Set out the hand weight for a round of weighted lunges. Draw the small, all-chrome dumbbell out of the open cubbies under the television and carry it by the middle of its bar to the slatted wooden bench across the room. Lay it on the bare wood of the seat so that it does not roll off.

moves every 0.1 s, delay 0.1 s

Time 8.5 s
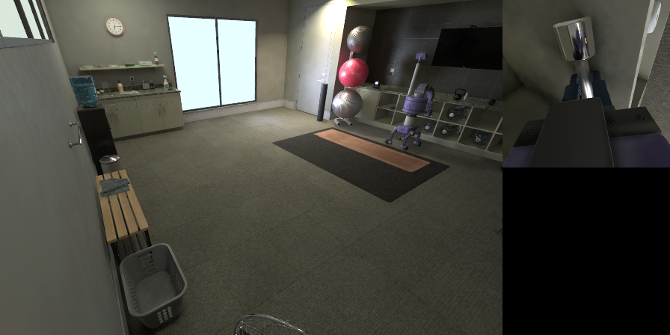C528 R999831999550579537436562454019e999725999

R500504499
hold
hold
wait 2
R498501498
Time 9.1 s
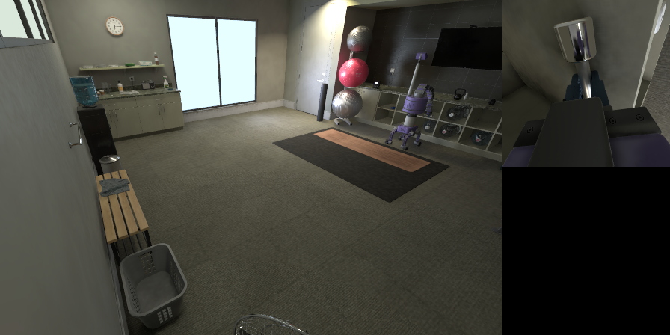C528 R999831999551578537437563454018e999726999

R496498497
R492493494
R488486491
R484479489
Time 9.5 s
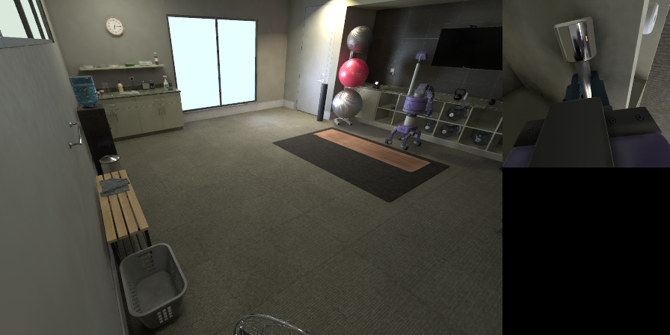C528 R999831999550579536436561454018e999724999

R477475485501501500500
R471477482500503500500
R469478482500503499500
R467481480500503499500e490484478
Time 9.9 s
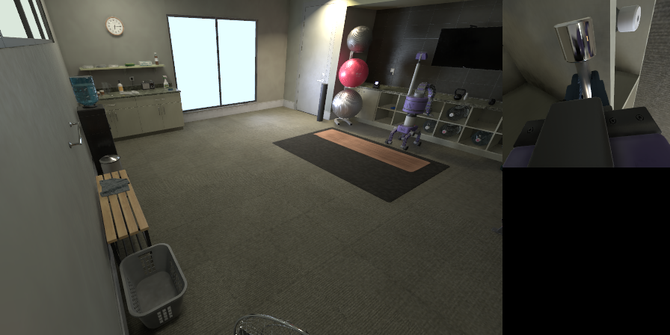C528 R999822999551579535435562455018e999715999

R467481480501503500500e490488473
R465483480501504500500e492491470
R466484480501504500500
R469484482501503500500
